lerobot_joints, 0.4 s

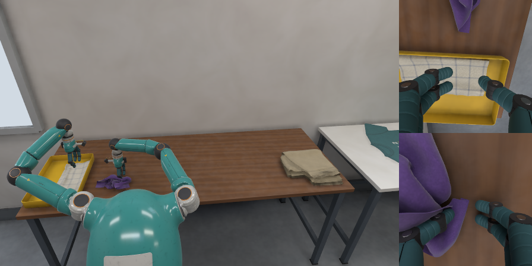R joints 138 14 -88 58 107 -85 72, 520 158 818, 1 1 -100, 100 1 1, 29, tips 0 -25 145, 12 22 147, -12 21 147. L joints 138 100 -74 103 -67 112 -140, 446 370 994, 1 0 -100, -100 -2 -1, 36, tips 0 27 145, 12 -26 147, -12 -26 146. Torso joints 294. Base. Camera -756 -212 1877, 85 -8 -52, -9 -100 0
{"right_j1.pos": 138.2, "right_j2.pos": 14.3, "right_j3.pos": -88.1, "right_j4.pos": 58.4, "right_j5.pos": 107.4, "right_j6.pos": -84.9, "right_j7.pos": 71.8, "right_grip.pos": 23, "right_thumb_x.pos": 0.0, "right_thumb_y.pos": -24.6, "right_thumb_z.pos": 145.3, "right_index_x.pos": 11.5, "right_index_y.pos": 22.0, "right_index_z.pos": 146.9, "right_middle_x.pos": -11.5, "right_middle_y.pos": 21.4, "right_middle_z.pos": 147.1, "left_j1.pos": 138.3, "left_j2.pos": 100.2, "left_j3.pos": -73.6, "left_j4.pos": 103.4, "left_j5.pos": -66.6, "left_j6.pos": 112.1, "left_j7.pos": -140.3, "left_grip.pos": 29, "left_thumb_x.pos": 0.0, "left_thumb_y.pos": 27.3, "left_thumb_z.pos": 145.4, "left_index_x.pos": 11.5, "left_index_y.pos": -26.1, "left_index_z.pos": 146.5, "left_middle_x.pos": -11.5, "left_middle_y.pos": -26.0, "left_middle_z.pos": 146.2, "t1.pos": 294.0, "forward.pos": 0.0, "left.pos": 0.0, "turn_left.pos": 0.0}

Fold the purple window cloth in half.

{"right_j1.pos": 138.3, "right_j2.pos": 14.7, "right_j3.pos": -88.3, "right_j4.pos": 60.0, "right_j5.pos": 106.7, "right_j6.pos": -84.3, "right_j7.pos": 73.0, "right_grip.pos": 11, "right_thumb_x.pos": 0.0, "right_thumb_y.pos": -17.8, "right_thumb_z.pos": 145.2, "right_index_x.pos": 11.5, "right_index_y.pos": 14.1, "right_index_z.pos": 145.9, "right_middle_x.pos": -11.5, "right_middle_y.pos": 11.7, "right_middle_z.pos": 146.9, "left_j1.pos": 138.3, "left_j2.pos": 100.2, "left_j3.pos": -73.6, "left_j4.pos": 103.3, "left_j5.pos": -66.6, "left_j6.pos": 112.2, "left_j7.pos": -140.3, "left_grip.pos": 29, "left_thumb_x.pos": 0.0, "left_thumb_y.pos": 27.3, "left_thumb_z.pos": 145.5, "left_index_x.pos": 11.5, "left_index_y.pos": -26.2, "left_index_z.pos": 146.5, "left_middle_x.pos": -11.5, "left_middle_y.pos": -25.9, "left_middle_z.pos": 146.2, "t1.pos": 293.9, "forward.pos": 0.0, "left.pos": -0.1, "turn_left.pos": 0.0}
